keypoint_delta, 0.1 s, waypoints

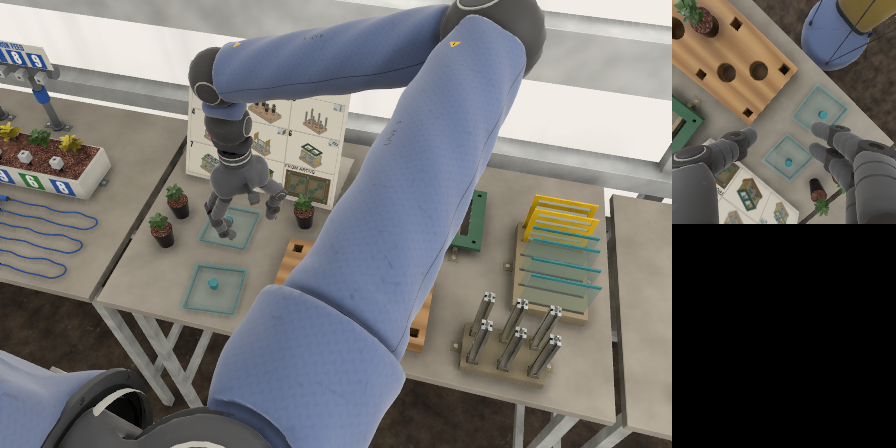R -187 901 711, 0 100 0, -91 0 -40, 68, tips 0 -46 177, 15 44 178, -15 44 178. Base. Camera 1111, -1 79 61, 100 1 0

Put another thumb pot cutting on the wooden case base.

R363522555500500503494499494t500500500i500500500 B500500500
